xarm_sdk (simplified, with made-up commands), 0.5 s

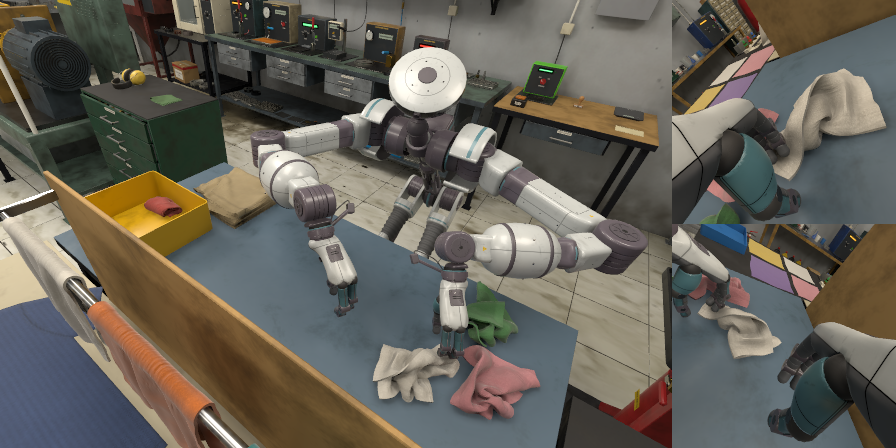R 815 142 136, 1 1 -100, 48 88 1, 40, tips 22 28 153, 30 88 155, 6 88 154. L 682 389 33, 3 3 -100, -76 -64 -5, 48, tips 21 -24 153, 30 -92 154, 5 -92 154. Base. Camera 1312 462 825, -65 -45 -61, -60 80 5
right.set_servo_cartesian([815.0, 141.5, 135.7, 179.2, 0.0, 151.6])
right.set_gripper_position(285)
right.move_thumb(21.5, 28.0, 153.4)
right.move_index(29.7, 88.1, 154.9)
right.move_middle(6.1, 88.5, 154.2)
left.set_servo_cartesian([681.9, 388.6, 32.6, -177.4, 0.1, -49.9])
left.set_gripper_position(343)
left.move_thumb(20.9, -23.6, 153.2)
left.move_index(30.0, -92.1, 154.4)
left.move_middle(5.4, -91.9, 154.2)
base.move(0.0, 0.0, 0.0)

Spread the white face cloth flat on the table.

right.set_servo_cartesian([815.4, 141.5, 135.3, 179.2, 0.0, 151.6])
right.set_gripper_position(286)
right.move_thumb(21.7, 27.9, 153.5)
right.move_index(29.7, 88.7, 154.4)
right.move_middle(6.1, 88.4, 154.2)
left.set_servo_cartesian([688.8, 392.3, 21.0, -179.0, 0.4, -49.9])
left.set_gripper_position(344)
left.move_thumb(21.0, -23.3, 153.2)
left.move_index(29.9, -92.0, 154.4)
left.move_middle(5.3, -91.7, 154.2)
base.move(0.0, -0.1, 0.0)
